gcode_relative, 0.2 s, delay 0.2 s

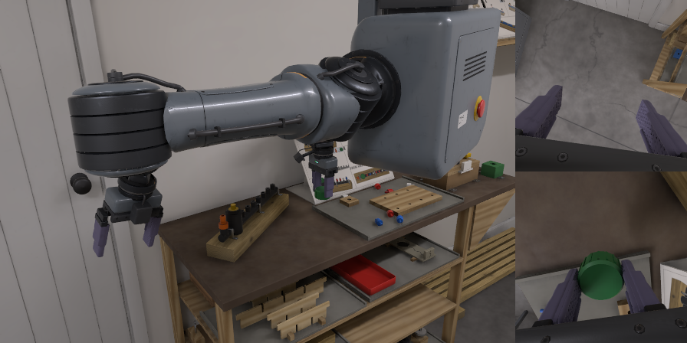R 407 -312 112, 0 0 -100, 94 -35 0, 51. L 407 433 269, 31 16 -94, -15 -97 -21, 94. Base. Camera -289 824 692, 61 -71 -36, -77 -64 -5

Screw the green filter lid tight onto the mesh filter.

T1 G91 G1 X22.4 Y46.6 Z18.5 A-0.1 B0.0 C11.1 S42.2
